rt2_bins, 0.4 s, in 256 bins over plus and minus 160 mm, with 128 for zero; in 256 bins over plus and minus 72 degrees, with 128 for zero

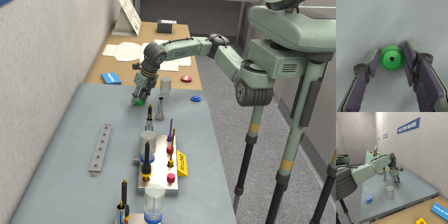R 617 -267 25, 18 -30 -94, -85 -52 0, 38. Base. Camera 883 1099 715, -25 -85 -47, -97 24 7

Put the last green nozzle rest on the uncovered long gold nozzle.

0 129 128 150 128 128 130 192 128 128 128
